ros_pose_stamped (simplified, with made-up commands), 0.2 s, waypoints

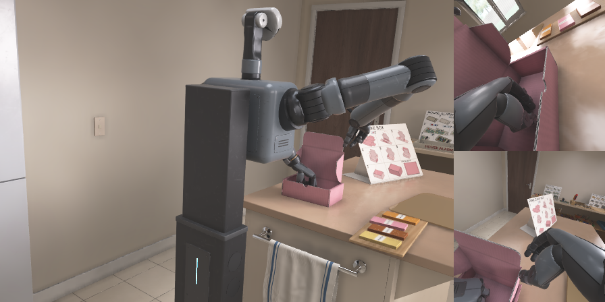R 579 -117 250, -2 45 -90, 100 3 0, 28, tips 17 24 123, 25 68 124, 6 68 124, -13 40 66. L 499 16 19, 0 0 -100, -63 78 0, 9, tips 17 -35 124, 25 -59 125, 6 -60 125, -13 -41 67. Base. Camera -1009 -811 557, 74 63 -22, 66 -75 5
right_pose: {position: {x: 0.5788, y: -0.1168, z: 0.2497}, orientation: {x: -0.678, y: -0.698, z: -0.158, w: 0.165}}
right_gripper: {position: 0.0275}
right_thumb: {thumb_x: 0.0169, thumb_y: 0.0240, thumb_z: 0.1234}
right_index: {index_x: 0.0255, index_y: 0.0683, index_z: 0.1244}
right_middle: {middle_x: 0.0056, middle_y: 0.0678, middle_z: 0.1245}
right_ring: {ring_x: -0.0131, ring_y: 0.0404, ring_z: 0.0664}
left_pose: {position: {x: 0.4986, y: 0.0163, z: 0.0192}, orientation: {x: -0.334, y: 0.943, z: -0.001, w: 0.000}}
left_gripper: {position: 0.0086}
left_thumb: {thumb_x: 0.0171, thumb_y: -0.0346, thumb_z: 0.1236}
left_index: {index_x: 0.0246, index_y: -0.0593, index_z: 0.1249}
left_middle: {middle_x: 0.0056, middle_y: -0.0602, middle_z: 0.1245}
left_ring: {ring_x: -0.0131, ring_y: -0.0406, ring_z: 0.0671}
base: {forward: 0.0000, left: 0.0000, turn_left: 0.000}

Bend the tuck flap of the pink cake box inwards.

right_pose: {position: {x: 0.5799, y: -0.0827, z: 0.2522}, orientation: {x: -0.683, y: -0.703, z: -0.137, w: 0.145}}
right_gripper: {position: 0.0205}
right_thumb: {thumb_x: 0.0179, thumb_y: 0.0320, thumb_z: 0.1224}
right_index: {index_x: 0.0255, index_y: 0.0653, index_z: 0.1244}
right_middle: {middle_x: 0.0056, middle_y: 0.0638, middle_z: 0.1235}
right_ring: {ring_x: -0.0133, ring_y: 0.0404, ring_z: 0.0661}
left_pose: {position: {x: 0.4972, y: 0.0178, z: 0.0069}, orientation: {x: -0.334, y: 0.943, z: 0.003, w: -0.003}}
left_gripper: {position: 0.0109}
left_thumb: {thumb_x: 0.0171, thumb_y: -0.0330, thumb_z: 0.1238}
left_index: {index_x: 0.0246, index_y: -0.0615, index_z: 0.1250}
left_middle: {middle_x: 0.0056, middle_y: -0.0597, middle_z: 0.1247}
left_ring: {ring_x: -0.0132, ring_y: -0.0406, ring_z: 0.0672}
